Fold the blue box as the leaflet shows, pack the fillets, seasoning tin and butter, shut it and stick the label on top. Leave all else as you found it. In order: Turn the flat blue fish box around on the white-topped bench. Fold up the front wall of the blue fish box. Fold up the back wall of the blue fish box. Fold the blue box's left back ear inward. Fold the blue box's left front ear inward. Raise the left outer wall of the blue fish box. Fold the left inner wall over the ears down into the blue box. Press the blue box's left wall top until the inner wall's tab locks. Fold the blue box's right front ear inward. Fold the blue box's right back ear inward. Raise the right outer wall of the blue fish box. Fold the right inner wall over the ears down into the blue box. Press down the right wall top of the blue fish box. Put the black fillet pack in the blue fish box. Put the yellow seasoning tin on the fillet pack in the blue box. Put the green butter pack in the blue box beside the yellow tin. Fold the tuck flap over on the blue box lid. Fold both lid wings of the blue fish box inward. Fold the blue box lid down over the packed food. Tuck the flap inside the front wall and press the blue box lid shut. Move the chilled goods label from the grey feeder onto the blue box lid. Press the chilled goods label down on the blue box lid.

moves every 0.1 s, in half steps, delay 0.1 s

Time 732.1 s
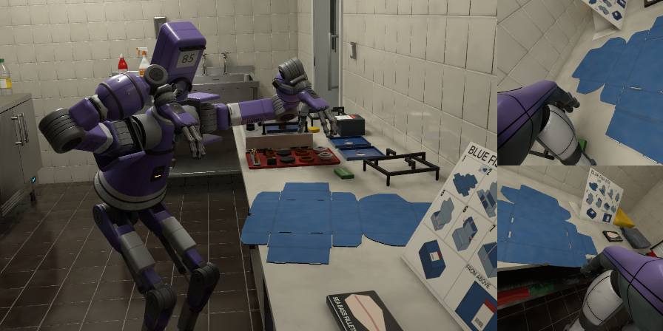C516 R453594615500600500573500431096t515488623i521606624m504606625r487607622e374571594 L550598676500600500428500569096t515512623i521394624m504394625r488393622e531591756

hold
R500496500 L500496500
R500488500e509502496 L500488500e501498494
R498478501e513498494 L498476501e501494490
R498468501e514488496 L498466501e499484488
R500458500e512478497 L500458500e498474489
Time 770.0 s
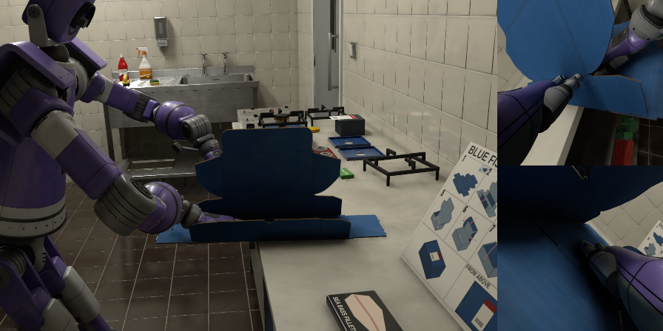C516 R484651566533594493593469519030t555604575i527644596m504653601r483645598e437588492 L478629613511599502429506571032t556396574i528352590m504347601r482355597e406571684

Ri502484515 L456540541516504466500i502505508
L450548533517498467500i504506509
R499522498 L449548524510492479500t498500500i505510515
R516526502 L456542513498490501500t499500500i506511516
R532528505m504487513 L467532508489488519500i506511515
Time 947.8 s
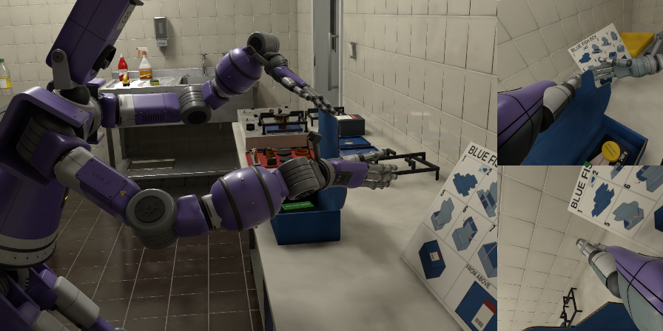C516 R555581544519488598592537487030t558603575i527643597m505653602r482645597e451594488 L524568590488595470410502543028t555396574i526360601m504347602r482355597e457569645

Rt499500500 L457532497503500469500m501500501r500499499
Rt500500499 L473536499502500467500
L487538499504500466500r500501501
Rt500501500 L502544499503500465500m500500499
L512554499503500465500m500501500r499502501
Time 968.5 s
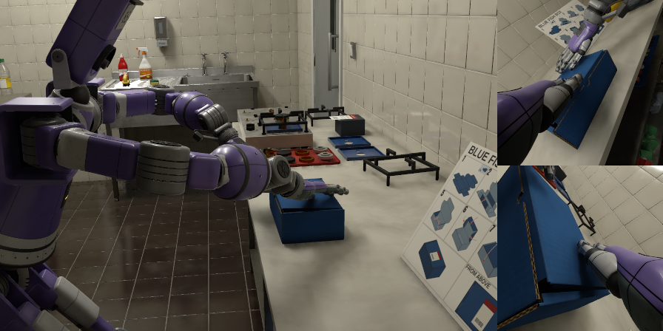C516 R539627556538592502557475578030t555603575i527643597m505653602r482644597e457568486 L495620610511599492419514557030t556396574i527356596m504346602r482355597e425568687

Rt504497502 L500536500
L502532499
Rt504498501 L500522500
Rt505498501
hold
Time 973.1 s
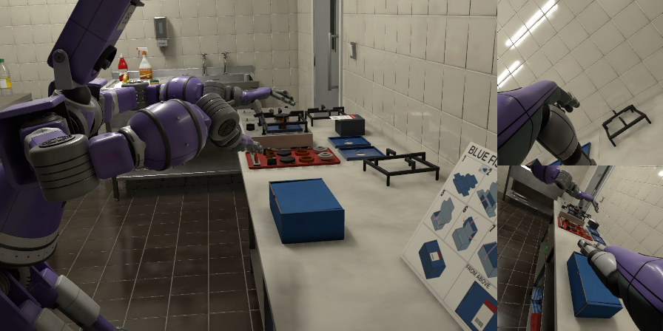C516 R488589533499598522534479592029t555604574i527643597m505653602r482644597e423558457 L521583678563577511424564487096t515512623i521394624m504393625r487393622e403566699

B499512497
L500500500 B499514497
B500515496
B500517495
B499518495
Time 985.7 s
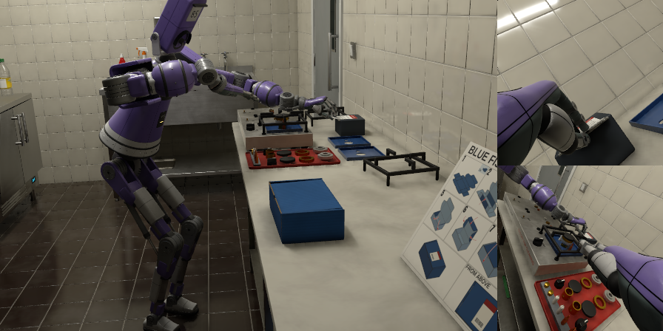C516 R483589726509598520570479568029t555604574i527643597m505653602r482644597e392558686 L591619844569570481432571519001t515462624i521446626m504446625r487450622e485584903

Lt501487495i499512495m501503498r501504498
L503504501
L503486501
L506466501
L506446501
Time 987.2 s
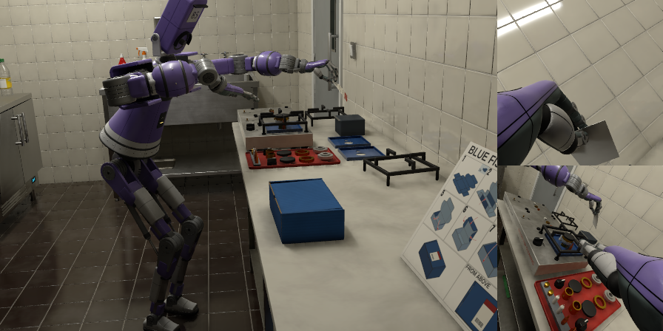C516 R483589726509598520570479568029t555604574i527643597m505653602r482644597e392559686 L591575842565574482429568519000t515459623i521449625m505448624r488454621e486563905

L494482494
hold
L503500501t501491497m500505497r500499500
hold
B500499500
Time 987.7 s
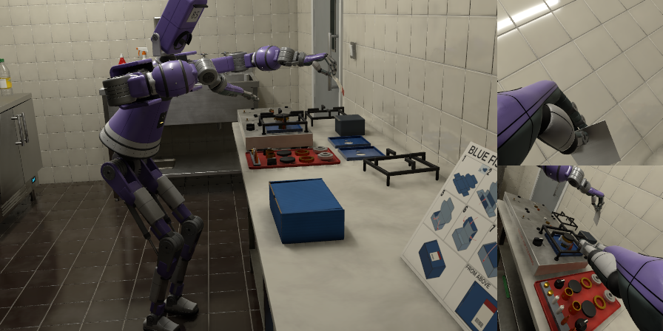C516 R483589726509598520570479568029t555604574i527643597m505653602r482644597e392559686 L590571841564575482428567520000t515460623i521449625m504448623r488454621e486560905

B500498501
B500496501
B501494501
B501493502
B501491502
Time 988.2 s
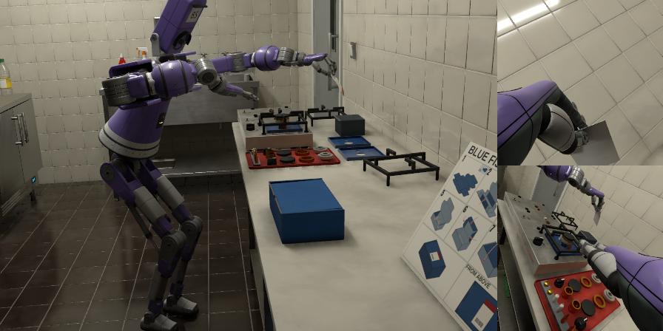C516 R483589725509598520570479568029t555604574i527643597m505653602r482644597e392559684 L589571840564574483428567519000t515460623i521449625m504448623r488453621e486560904

B501490503
B501488503
B501487504
Lm500506497r500501500 B501485503
B501484504
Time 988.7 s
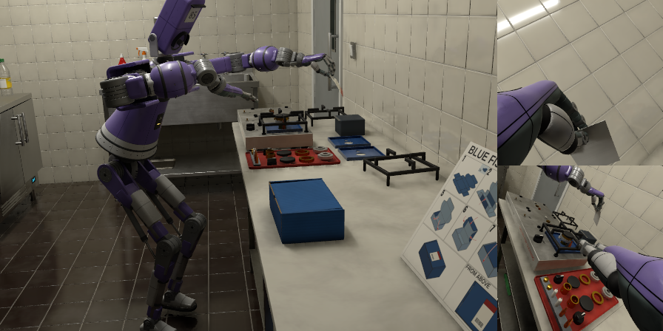C516 R482589720509598520569479569029t555604574i527643597m505653602r482644597e392559679 L587571837565574483428567519000t515460623i521449625m504448623r488453621e483560900

B501483504
B502481505
B502479505
B502477506
B502477506
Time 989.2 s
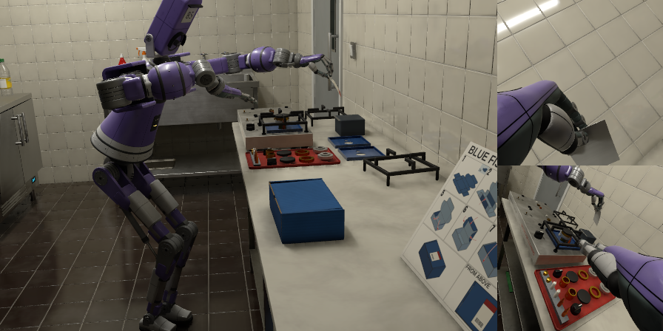C516 R481589712508598520568479570029t555604574i527643597m505653602r482644597e391559670 L584571830565574484428567517000t515460623i521449625m504449623r488454621e479560892

B502476506
B503474507
B503473507
B503471507
B502470507
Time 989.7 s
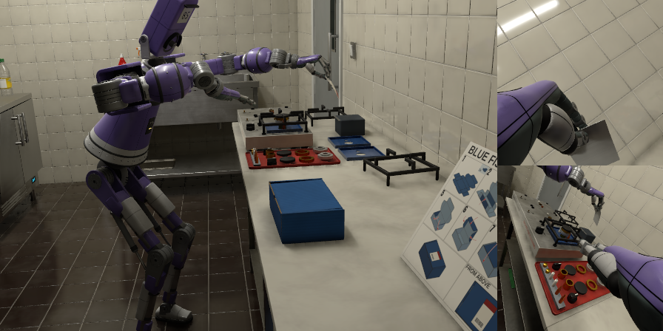C516 R480589701508598521567479572029t555604574i527643597m505653602r482644597e391559657 L580571822565574486427567516000t515460623i521449625m504449623r488454621e474560882

Li499510496m501506496r500499500 B503470508
B503468509
B503468509
B503466509
B503464509
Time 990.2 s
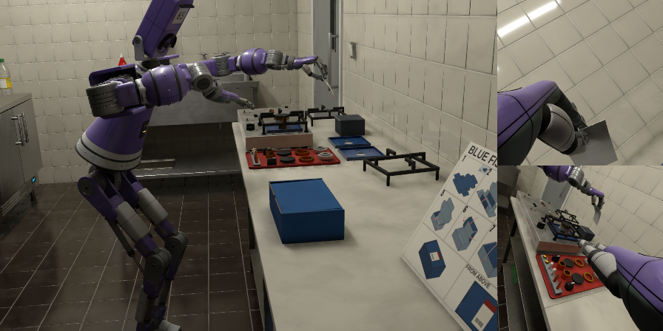C516 R479589688507598521564479574029t555604574i527643597m505653602r482644597e391559642 L575571812566574488427567514000t515460623i520450625m505449623r488453621e467560869

B503463509
B504463509
B504462510
B504462510
B503462510
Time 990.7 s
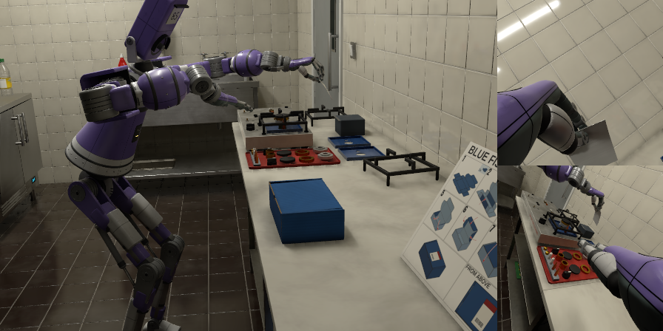C516 R478589673507598521562479576029t555604574i527643597m505653602r482644597e392559624 L570571799566574490426567511000t515460623i520450625m505449623r488453621e460560853

B504460510
B504460510
B504459510
B504458511
B504458511
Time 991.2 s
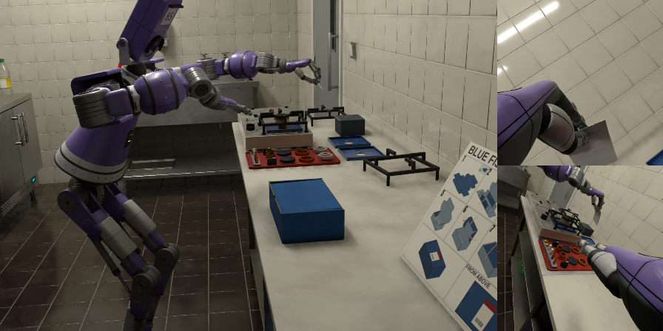C516 R478589656506598521559479578029t555604574i527643597m505653602r482644597e394559604 L565571786566574492426567508000t515460623i520450625m505449623r488453621e454560835

B504458511
B504457511
B504457511
B504458511
B504457511
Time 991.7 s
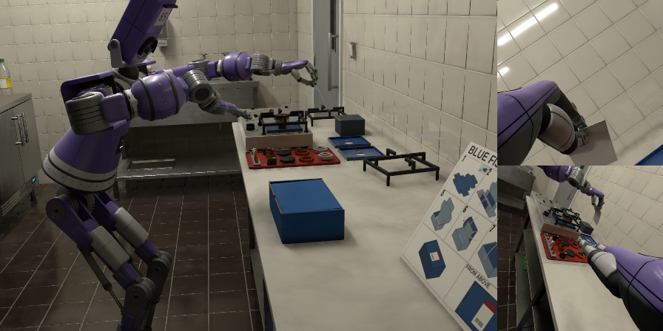C516 R478589638505598521556479580029t555604574i527643597m505653602r482644597e396559583 L560571771567574495426567505000t515460623i520450625m505449623r488453621e447560816

B504457511
B504456511
B504456511
B504457511
B504457511
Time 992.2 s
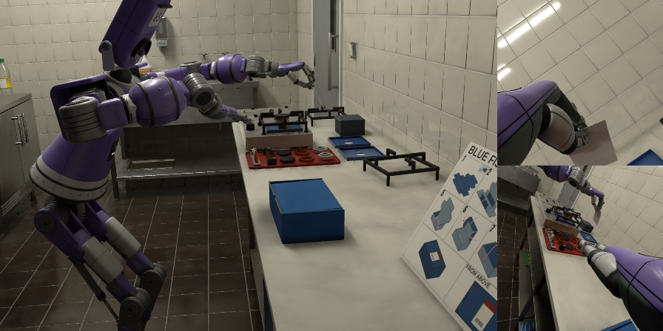C516 R479589619504598522553479582029t555604574i527643597m505653602r482644597e399559561 L556571756567574498426567502000t515460623i520450625m505449623r488453621e441560797

B504458511
B504457511
B504457511
B504458510
B504458511
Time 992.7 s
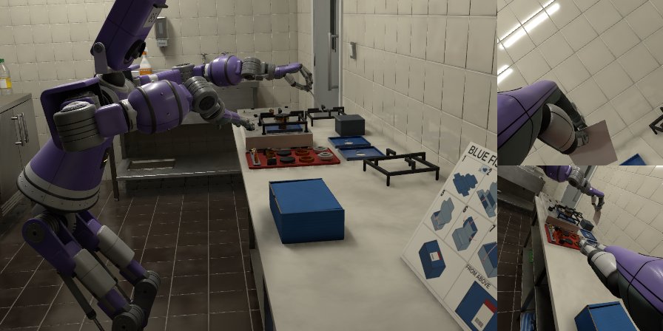C516 R480589601503598522549479585029t555604574i527643597m505653602r482644597e404559540 L552571741567574500426567500000t515460623i520450625m505449623r488453621e435560777

B504459511
B504459511
B504460510
B503461509
B503461510
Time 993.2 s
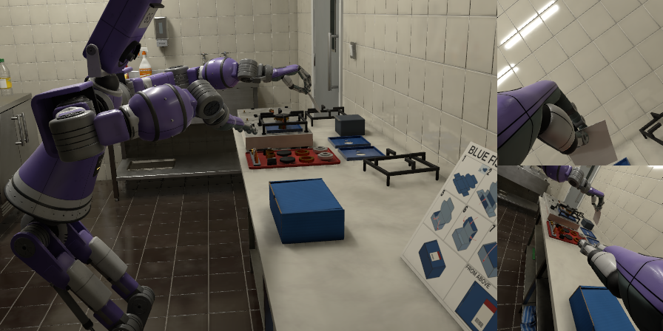C516 R483589584502598522546479586029t555604574i527643597m505653602r482644597e408559520 L549571727567574503426567497000t515460623i520450625m505449623r488453621e431560758

B504462510
B504464509
B503464509
B503465509
B503465509
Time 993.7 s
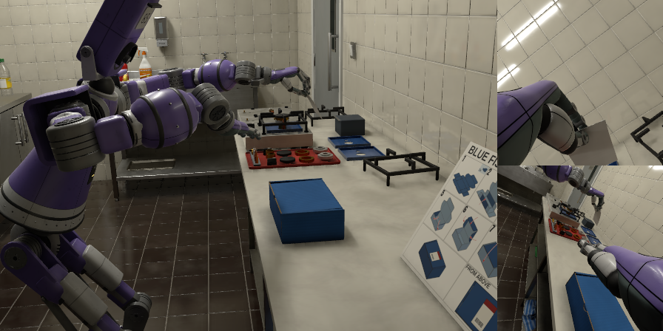C516 R486589569502598522543479588029t555604574i527643597m505653602r482644597e413559502 L547571714566575505426567494000t515460623i520450625m505449623r488453621e428560740

B503467508
B503467508
B503469508
B503470508
B503471508
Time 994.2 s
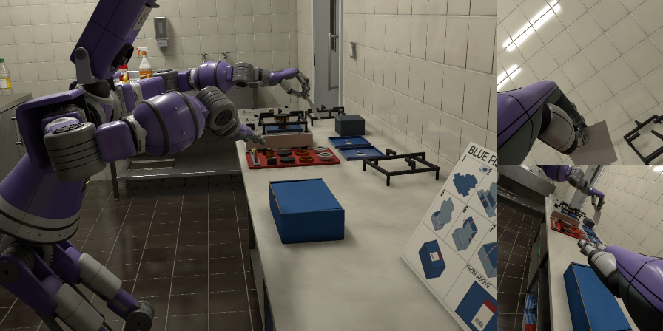C516 R488589555501598522540479589029t555604574i527643597m505653602r482644597e418559486 L545571702566574507426567492000t515460623i520450625m505449623r488453621e426560725

B503472507
B502473507
B502475507
B502476506
B502477505
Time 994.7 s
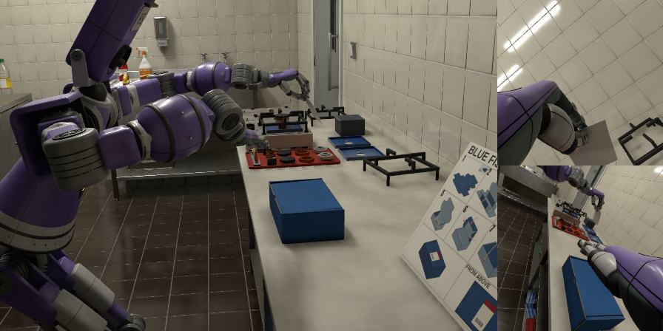C516 R491589544500598522538479590029t555604574i527643597m505653602r482644597e423559473 L544571692566574509426567490000t515460623i520450625m505449623r488453621e424560712

B502479505
B502480505
B502482505
Li500511495r500501500 B502483505
B501484504
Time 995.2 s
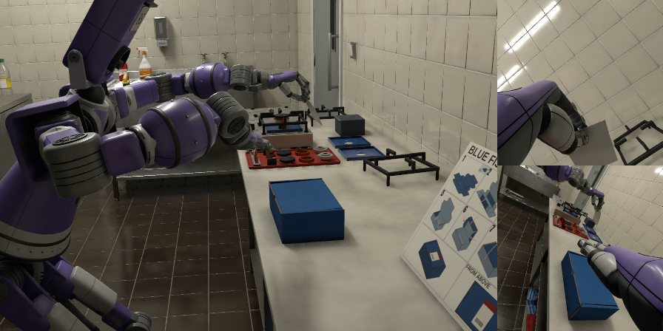C516 R493589536500598522536479591029t555604574i527643597m505653602r482644597e426559463 L544571684566574510426567489000t515460623i520450625m505449623r488453621e423560702

B501485504
B501488503
B501489503
B501491502
B501492502
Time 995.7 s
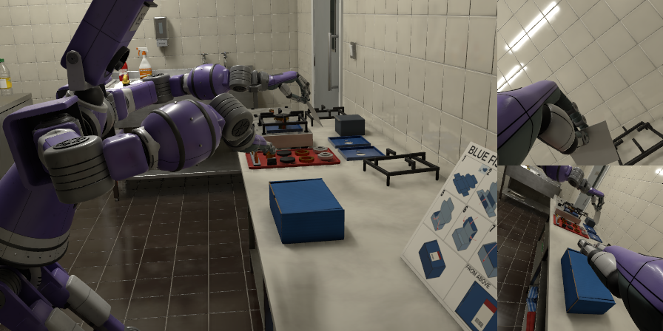C516 R495589531500598522535479591029t555604574i527643597m505653602r482644597e429559456 L543571680566574511427567488000t515460623i522450625m505449623r488454621e422560695

B501493502
B500495501
B500497501
hold
hold
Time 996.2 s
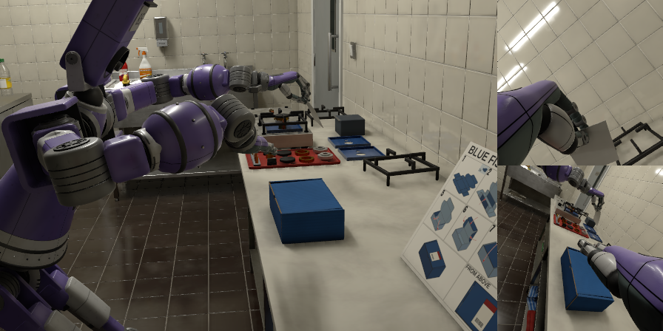C516 R495589529500598522535479591029t555604574i527643597m505653602r482644597e430559453 L543571678566574511427567487000t515460623i522450625m505449623r488454621e422560692

hold
hold
R503502501 L500502493
R514512503 L497508456500504500500
R528524506 L494516415500508500500
R537532505 L493520392500510500500
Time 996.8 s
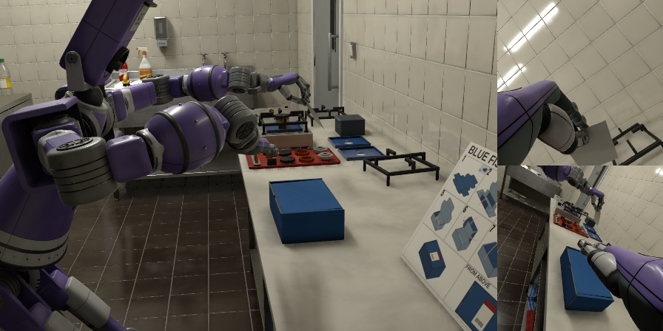C516 R497591529500598522535479591029t555604574i527643597m505653602r482644597e431559454 L543572672566574510426567489000t515460623i522450625m505449623r488454621e423560692

R539532505 L493524387500512500500e524504489
R538532506 L491522388500512500500
R536530507500498500500 L489520390500512500500
R535530506 L490522391500510500500
R538530506 L494522389500510500500
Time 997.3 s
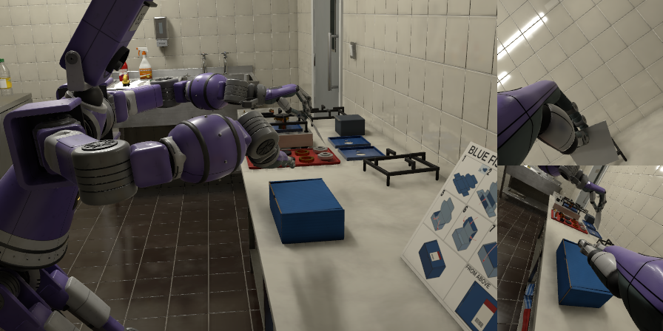C516 R507599531499597522534479592029t555604574i527643597m505653602r482644597e439561458 L540577644567574504426567496000t515460623i522450625m505449623r488454621e430562689

R538532506 L493524387500512500500e548506468
R537532505 L492522390500512500500
R535530506 L490520391500510500500
R536530507 L491522393498510501500
R536530507e528506524 L492520390500512500500e553510450
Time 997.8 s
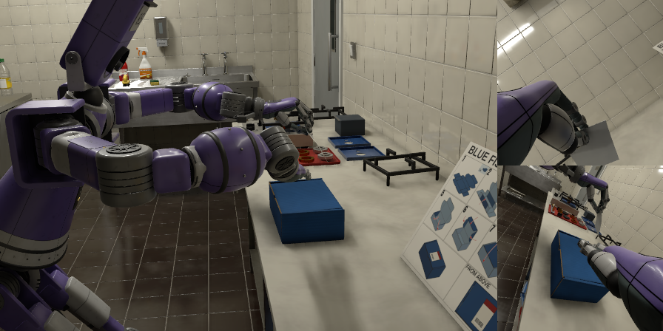C516 R516607532499597522534479592029t555604574i527643597m505653602r482644597e446564463 L538583615567574498426567503000t515460623i522450625m505449623r488454621e442565680

R536532507500498500500 L492522390500512500500e553504443
R537530505 L491520388500510500500
R532528505 L493520399500510500500t502489497r500499500
R522518505 L495514434
R508506502 L497504478
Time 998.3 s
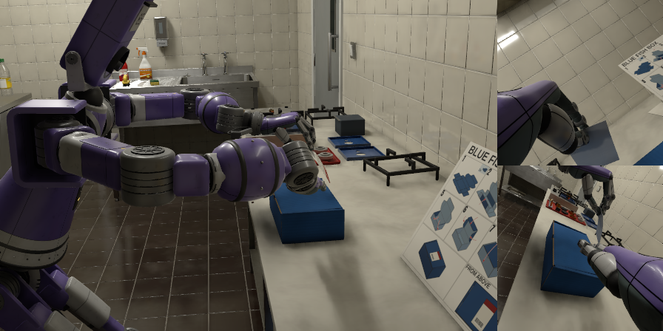C516 R525615534498597522533479592029t555604574i527643597m505653602r482644597e453567470 L536588587566574491426567510000t515461623i522450625m505449622r488454621e455569665

hold
hold
R504502509 L494526494500504500500
R509504521 L485550488500506500500e495526503
R510506527 L473556492499506498500e492530506
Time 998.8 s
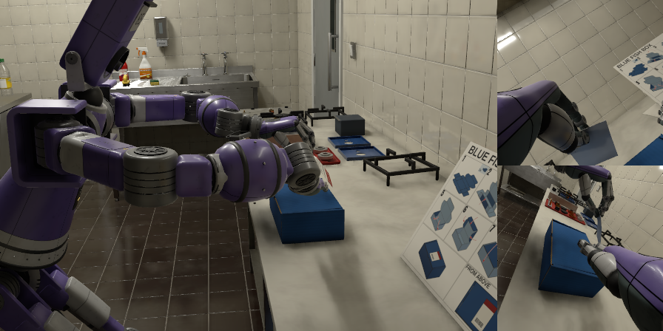C516 R526615535499597522533479592029t555604574i527643597m505653602r482644597e455567471 L535592585566574490427567511000t515461624i522450625m505449622r488453621e456571664

R508504526 L465546494498504494500e488532511
R508504526 L461546499499500491500e487536509
R509504525 L462544501499500491500
R511506524 L465546502499500491500
R509506525 L469548504498500489500
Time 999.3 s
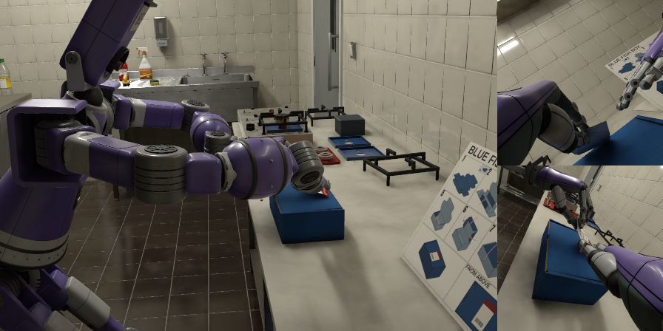C516 R529617542499597522533479592029t555604574i527643597m505653602r482644597e458568475 L526604585570570488431571512000t515461624i522451625m505449622r488453621e453579666

R508504526 L473552503498500489500
R507504524 L478552503499500491500e486536500
R506504516 L488532501
R503502505
L500500500
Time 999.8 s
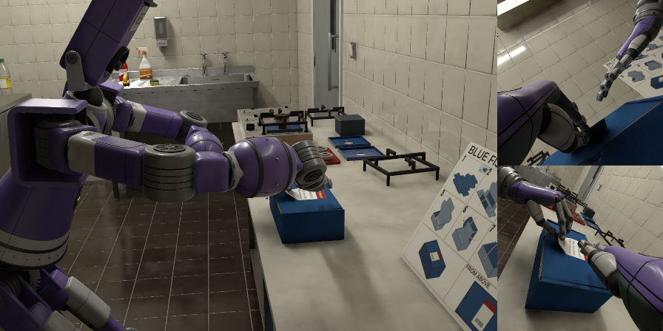C516 R530618547499597522533479592029t555604574i527643597m505653602r482644597e461569479 L521614585575565487436576511000t515461624i522450625m505450622r488453621e449589667

L500500500500500500500
hold
R500502507
R497510538500502500500 L500498500499500498500
R493520572
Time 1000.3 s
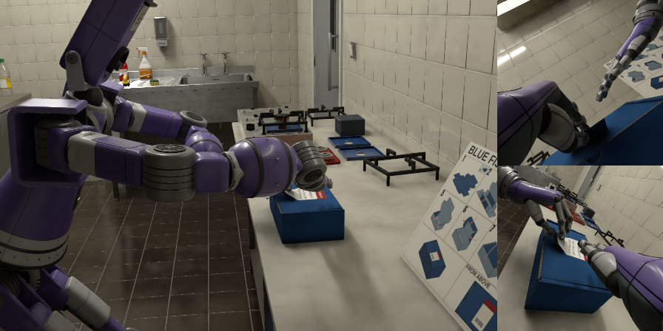C516 R530618548499597522533479592029t555604574i527643597m505653602r482644597e461569479 L520614585575565487436576511000t515461624i522451625m505450622r488453621e449589667

R493528579e519504533 L501498502499500496500
R494534564e518506531 L503496501
R497538535 L502496499499500496500
R497540514 Lt501491497i498508497m500504498
R500524500 L500498500500500500500t500497499i499503499m500501499
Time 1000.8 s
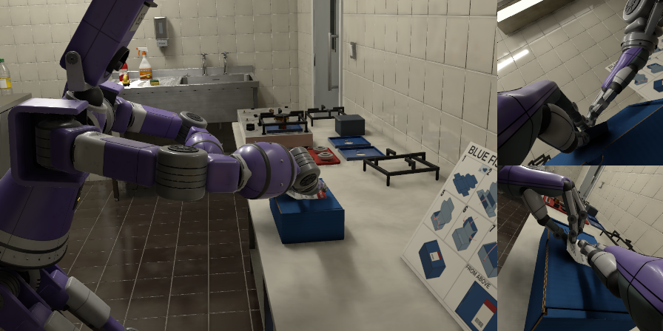C516 R529626563499598522534480592029t555604574i527643597m505653602r482644597e466571487 L521613585577562487439579510000t515461624i522451624m505450622r488453621e449590666

R500510500 Lt500501500i500499500m500499500
Rr500499501 L500498500499500503500t500501500i501499500m500498500r500498500
Rm499498502 L500500500501500504500t500502500i501498500m500497501r500497500
Rr500499502 L502498499501500504500t500502500i501498500m500497501r500496500
Rm499498502 L500498500502500503500t500506500i500492500m500493501r500492500
